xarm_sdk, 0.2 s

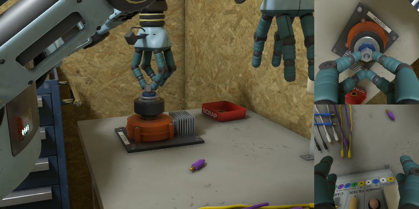R 545 -62 217, 0 0 -100, 0 100 0, 112, tips 19 -66 131, 19 66 131, -19 66 131, -19 -66 131. L 364 234 136, 0 -1 -100, -73 69 0, 14, tips 19 15 131, 19 -15 131, -19 -7 128, -19 5 127. Base. Camera 279 -624 313, 10 96 -26, 99 -11 -2
right.set_servo_cartesian([545.0, -61.6, 216.9, -179.9, -0.1, 180.0])
right.set_gripper_position(850)
right.move_thumb(18.6, -65.8, 131.2)
right.move_index(18.6, 65.7, 131.2)
right.move_middle(-18.6, 65.7, 131.2)
right.move_ring(-18.6, -65.7, 131.2)
left.set_servo_cartesian([363.6, 234.3, 135.6, -179.7, -0.2, -133.5])
left.set_gripper_position(103)
left.move_thumb(18.9, 14.8, 130.7)
left.move_index(18.6, -15.0, 130.7)
left.move_middle(-18.6, -7.3, 127.7)
left.move_ring(-18.6, 4.6, 127.4)
base.move(0.0, 0.0, 0.0)

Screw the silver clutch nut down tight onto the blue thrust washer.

right.set_servo_cartesian([545.1, -61.4, 216.8, -179.9, -0.1, 180.0])
left.set_servo_cartesian([361.1, 235.8, 135.9, -180.0, 0.2, -126.5])
left.set_gripper_position(113)
left.move_thumb(18.9, 16.8, 130.6)
left.move_index(18.6, -17.0, 130.7)
left.move_middle(-18.6, -9.3, 127.7)
left.move_ring(-18.6, 6.6, 127.5)
base.move(-0.2, -0.2, 0.0)
